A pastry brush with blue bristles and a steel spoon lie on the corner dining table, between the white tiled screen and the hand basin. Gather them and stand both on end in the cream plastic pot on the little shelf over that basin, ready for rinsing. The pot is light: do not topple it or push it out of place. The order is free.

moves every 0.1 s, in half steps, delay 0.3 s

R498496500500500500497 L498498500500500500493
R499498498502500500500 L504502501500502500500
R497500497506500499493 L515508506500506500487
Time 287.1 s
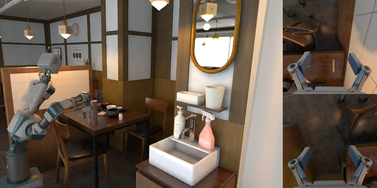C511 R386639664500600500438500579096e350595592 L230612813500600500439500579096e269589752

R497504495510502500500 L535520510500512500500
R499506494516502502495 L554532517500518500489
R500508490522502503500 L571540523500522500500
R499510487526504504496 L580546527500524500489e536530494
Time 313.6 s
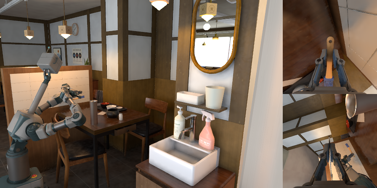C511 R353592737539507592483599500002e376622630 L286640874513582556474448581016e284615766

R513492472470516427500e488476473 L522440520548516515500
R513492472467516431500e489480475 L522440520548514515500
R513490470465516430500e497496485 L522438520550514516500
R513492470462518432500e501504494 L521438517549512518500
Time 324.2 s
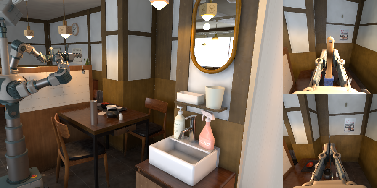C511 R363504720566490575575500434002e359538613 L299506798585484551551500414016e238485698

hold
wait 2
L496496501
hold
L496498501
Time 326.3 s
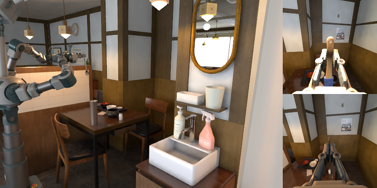C511 R380504686563490577577501436002e377539581 L314505762584485553553501415016e254486663

B496479503
B498491501
B500496500
B501495500
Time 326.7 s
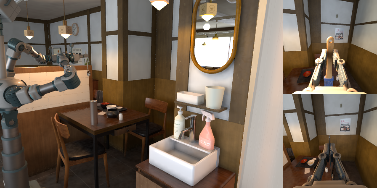C511 R387504672562490578578501438002e386538568 L320505748583485554555501416016e261485648

B501491500
B501486500
B502481500
B502477501
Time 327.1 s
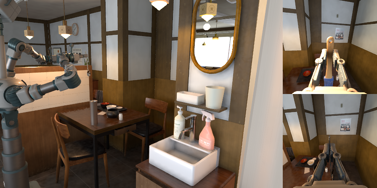C511 R386504674562490578578500438002e388537567 L319506750583485554555499416016e263485647

B502475501
B503472500
B503469500
B503466501
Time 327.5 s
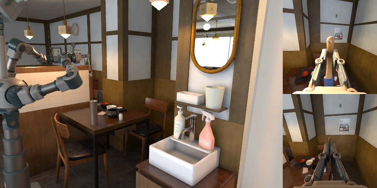C511 R394504666562490578578500438002e396538557 L327506741583485554555500416016e271485637

B504463501
B505459501
B504456501
B504452501
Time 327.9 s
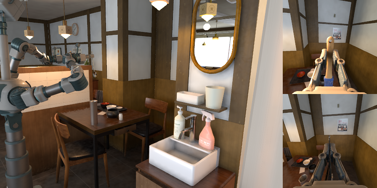C511 R403504657562490578578500438002e404538550 L336506733583485554555500416016e279485630

B505449501
B506446501
B506444501
B506441501
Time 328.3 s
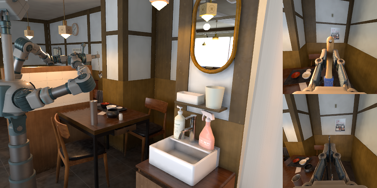C511 R420504642562490578578500438002e423538534 L352506717582485555555500417016e297485612

B506439501
B506437501
B506436501
B506433501
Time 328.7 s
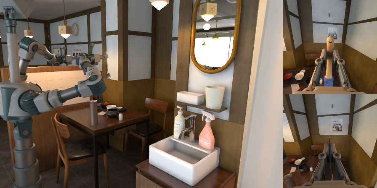C511 R437504627561490578579500438002e437538521 L369506702582485555555500417016e311485600

B507431502
B507430502
B507429501
B507427501
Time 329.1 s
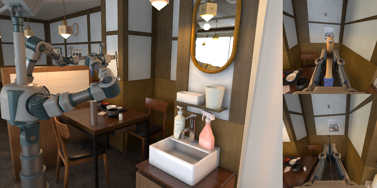C511 R457504608561490578579500439002e458538502 L389506683582485555556500417016e332485580

B508427501
B508426501
B507426502
B507426502
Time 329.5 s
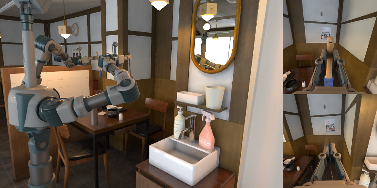C511 R484504584561490579579500439002e488538476 L416506658582485555556500417016e361485554

B507425501
R499496496 B507426501
B507426502
B508426502
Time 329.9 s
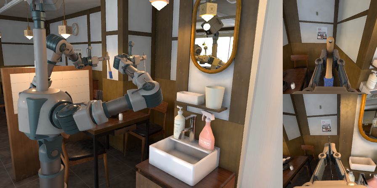C511 R505504565560490579579500439002e506538460 L437506639582485556557500418016e379485537

B508427501
B507429501
B507430501
B507430501
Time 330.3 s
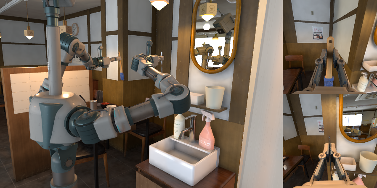C511 R530504544560490579580500440002e531538439 L461506617581485556557500418016e404485515

B507432501
B506434502
B506435502
B506437501
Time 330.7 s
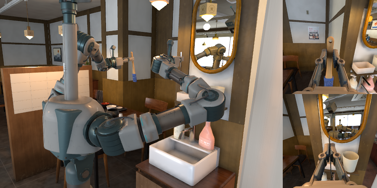C511 R553504523560490579580500440002e555538418 L484506597581485557557500418016e427485494

B506440501
B506442501
B506444501
B505447501
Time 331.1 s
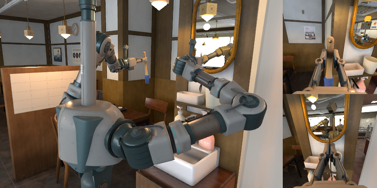C511 R574504504560490580580500440002e577538400 L505506578581485557558500418016e449485475

B505450501
B505452501
B504456501
B504459501
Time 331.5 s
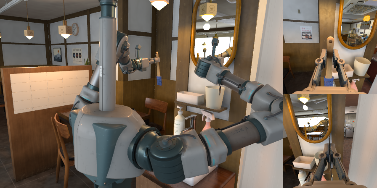C511 R593504489559490580580501440002e595538384 L523506562581485557558500418016e467485459

B504462500
B503465500
B503469501
B503473501
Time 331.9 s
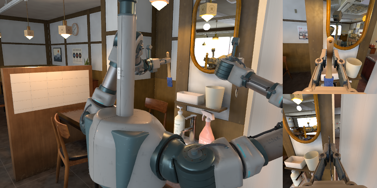C511 R608504475559490580581500441002e614538368 L538506548580485557558500419016e485485443

B502477500
B502480500
B502483501
B501487501
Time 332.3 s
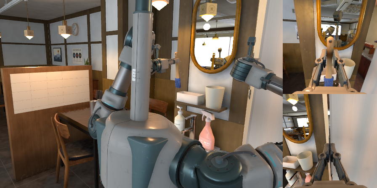C511 R617504468559490580581501441002e621538362 L547506540580485557558500419016e493485436

B500491500
B500495500
hold
hold
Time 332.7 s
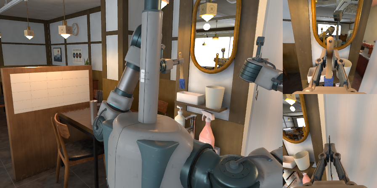C511 R622504464559490580581500441002e627538358 L552506536580485558558500419016e498485432

hold
hold
hold
hold
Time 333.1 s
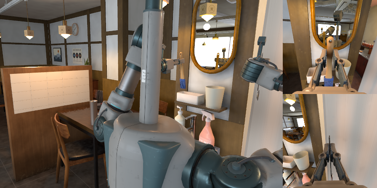C511 R622504463559490580581500441002e628538357 L552506536580485558558500419016e499485431

L510492500500506500500e515506514
L524488503500516498500e529512527
L543484510500526498500e534518547
R498498501 L560480514500536498500e540526565
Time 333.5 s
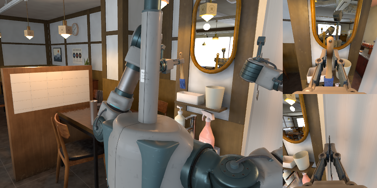C511 R622504463559490580581500441002e628538356 L552506536581485557558500418016e499485430

L574476515502544499500e549536579
L583478515502546499500e543540590
L582484517500540498500e535544586
L578488516500534498500e535550580
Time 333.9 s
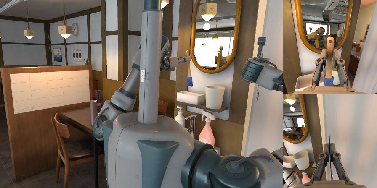C511 R622504463559490580581500441002e628538356 L564502538591484537538500407016e506489439

L574496515500526498500e533552569
L569504514500518498500e534554559
L557516511500512498500e530552548
L543526508500510500500e528550537
